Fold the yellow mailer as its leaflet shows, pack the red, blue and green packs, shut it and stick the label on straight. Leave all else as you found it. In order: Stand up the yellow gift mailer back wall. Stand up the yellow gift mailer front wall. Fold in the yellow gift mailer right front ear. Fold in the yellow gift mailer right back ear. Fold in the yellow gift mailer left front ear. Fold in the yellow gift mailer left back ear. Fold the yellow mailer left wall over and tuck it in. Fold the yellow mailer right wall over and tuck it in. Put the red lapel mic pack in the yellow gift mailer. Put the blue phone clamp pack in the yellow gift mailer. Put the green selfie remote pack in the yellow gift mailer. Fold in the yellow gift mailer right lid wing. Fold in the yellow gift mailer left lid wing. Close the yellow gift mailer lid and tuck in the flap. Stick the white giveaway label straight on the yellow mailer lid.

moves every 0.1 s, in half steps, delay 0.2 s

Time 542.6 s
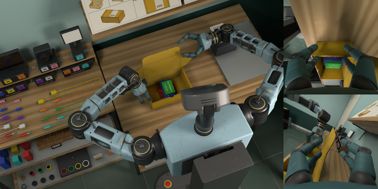C562 R520861495406500466469456584048t518468631i519532631m481533631r481468631e624846460 L472900457524597509466500594063t519540631i519461631m481460631r481540631e413840392

R460500485t500512500i500488500m500488499r500512500
R451500483t500511500i500488500m500488500r500512500
R456500483504500502500t500511500i500488500m500489500r500512500
R473500485518500506500t500511500i500488500m500489500r500512500
R489500486531502511500t500503500i500495499m500495499r500505499
R501502482545504515500t500509495i500482491m500483492r500518491
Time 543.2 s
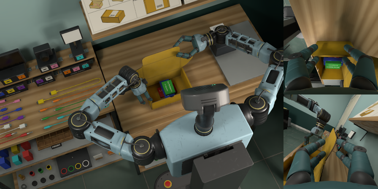C562 R514861493406500466469456584026t518479631i519521631m481522631r481479631e621847462 L472900457524597508466500594063t519540631i519461631m481460632r481540631e413840392

R506506475555506518500t500518489i500467480m500470482r500533480
R509510473562508520500t500524485i500459471m500465474r500541471 Lm500499500
R509514473566512522500t500516489m500475481r500539471
R510518474567514521500t500513492m500479484r500539471
R509524475570516518500
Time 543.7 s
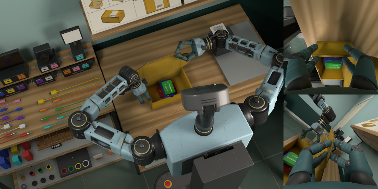C562 R513862489405501469478428566000t519497624i519510628m481500623r481486629e624849459 L472900457524597508466500594063t519540631i519461631m481460631r481540631e413840392

R507530479572516517500m500478482r500538472
R506534485572516514500i500467475m500477481r500537473
R503534490574518513500m500476479
R501532494573518512500t500512493i500467476m500473478r500534475
R499530498570520508500m500472476r500532476
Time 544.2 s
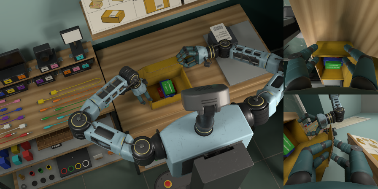C562 R515867483402500479496403522000t519497624i519509627m481503625r481490629e631853453 L472900457524597509466500594063t519540631i519461631m481461631r481540631e413840392

R498530501568520505500
R498528504565520505500i500469478m500470474
R497526505561518503500
R495522507555516502500i500470479m500469472r500530477e504514489
R495520509547512501500e502512493 Lm500498501
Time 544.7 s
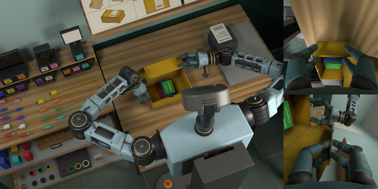C562 R515872483401500490503405470000t519496624i519508626m481505627r481492628e634858449 L472900457524597509466500594063t519540631i519461631m481461631r481540631e413840392

R495514507530510502500i500471481m500469471r500529478e499510496
R497510505514506502500
hold
Rt500515491i500473482m500469470 Lr500502501
hold
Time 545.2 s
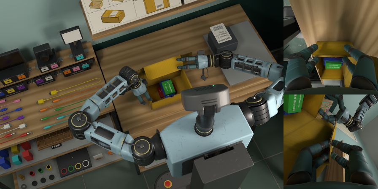C562 R515875483400501495502419442000t519494625i519507626m481505626r481492628e634860448 L472900457524597509466500594063t519540631i519461631m481461631r481540631e413840392

R497504505498504501500t500512494i500479488m500474479r500523485
R498500504487504500500t500504498i500492497m500490494r500508496 Lm500497502
R498496501477502500500t500499500i500501500m500501500r500499500
R499492498469500499500t500497500i500503500m500503500r500497499
R498490497466498499500t500496500i500505500m500504500r500495499 Lm500497501
R498488497465496497500t500477504i500521503m500524502r500477501
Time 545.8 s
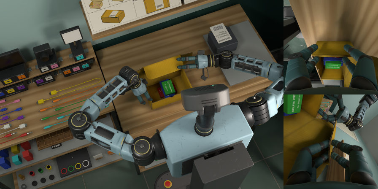C562 R515875484400501496502416446000t518493625i519508626m481506627r481491629e634859448 L472900457524597509466500594063t519540631i519461631m481461631r481540631e413840392

R499488498465494497500t500478505i500527504m500530503r500478502
R499490498465494497500t500482504i500528503m500523503r500482502
R500488500468494498500t500492502i500522501m500510502r500490501 Lm500497500
R500488500468492498500t500496501i500515500r500493501
R500488500466492496500i500501501r500497501
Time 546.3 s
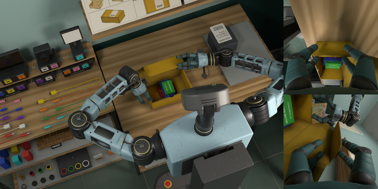C562 R515872483400501492502405470047t518471630i519534630m481532630r481471630e634856449 L472900457524597509466500594063t519540631i519461631m481460632r481539631e413840392

R500488500463492496500i500491500 Lr500504500
R504488502463492496500t500499500i500489500r500501500
R507488505462492494500i500491500r500501500
R511486507462490494500i500494500
R517486509465492494500 Lm500498501
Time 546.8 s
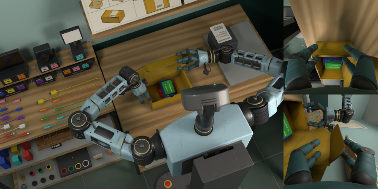C562 R515870483401501486500400496057t518467631i519540631m481534631r481465631e633854451 L472900457524597509466500594063t519540631i519461631m481460631r481539631e413840392

R524488511473494495500i500499500 Lr500504500
R540490515494498499500
R552494518517502502500
R556502522538502500500
R548510526554500498500 Lr500505501
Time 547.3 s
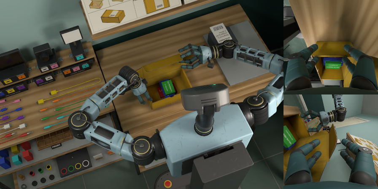C562 R520867485402501481496402518052t518466631i519534631m481534631r481466631e634851451 L472900457524597509466500594063t519540631i519461631m481460631r481540631e413840392

R538520532566498494500
R530524535571498490500
R528526536574496490500
R528526536574496490500
R528528536575496489500
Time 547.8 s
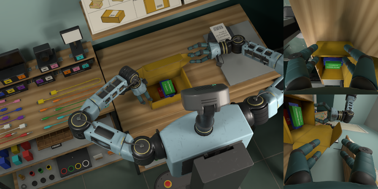C562 R530870491402510483494402479052t518466631i519534631m481534631r481466631e637850448 L472900457524597509466500594063t519540631i519461631m481460631r481540631e413840392

R528526536575498489500
R528526536575498489500r500499500
R529526533573498489500
R529526533573498489500
R529528533574498490500 Lm500497500
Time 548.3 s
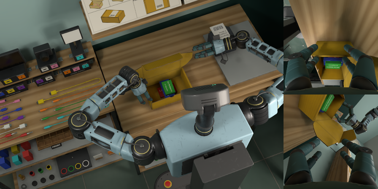C562 R537876500404525491489430429052t518466631i519534631m481534631r481466631e638849447 L472900457524597509466500594063t519540631i519461631m481460631r481540631e413840392

R529528533575496489500
R526526533571496490500
R517518522549498492500 Lr500505500
Lm500497501
hold
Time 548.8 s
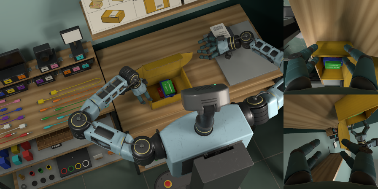C562 R544882508406534505487480403052t518466631i519534631m481534631r481466631e640849444 L472900457524597509466500594063t519540631i519461631m481460631r481540631e413840392

hold
hold
R478504515
R457508526e469512535
R447510526
R451508513
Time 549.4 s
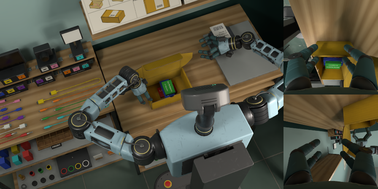C562 R544883510407535509487490401052t518466631i519534631m481534631r481466631e640850444 L472900457524597509466500594063t519540631i519461631m481460631r481540631e413840392

R467506493
R477504477
R488504469
R493504462 Lr500506501
R493504462m500501500
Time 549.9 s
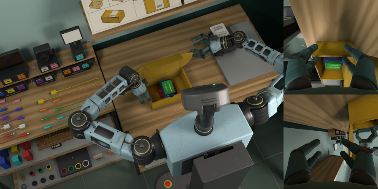C562 R535885512407535509487490401052t518466631i519534631m481534631r481466631e635852449 L472900457524597509466500594063t519540631i519461631m481460631r481540631e413840392

R490504462
R485504461
R480504462m500503500
R477504467502494499500m500504500
R476502473503488500500 Lm500498502
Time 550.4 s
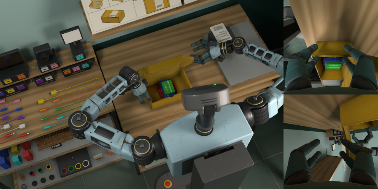C562 R534886504407534509487490401051t518466631i519534631m481532631r481466631e638851446 L472900457524597509466500594063t519540631i519461631m481459631r481541631e413840392

R475500479504480499500m500504501 Lr500504501
R476498483506474501500
R476498486506470501500 Lm500498501
R476498486506468501500 Lr500504500
R473498488507468499500
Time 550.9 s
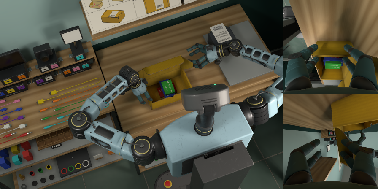C562 R530886498406534500497492400052t518466631i519534631m481533631r481466631e637852448 L472900457524597509466500594063t519540631i519461631m481459632r481541632e413839392

R470498488507468499500m500505500
R469498489507470499500 Lm500499500
R470498491507470502500m500506500
R478498492506480501500
hold
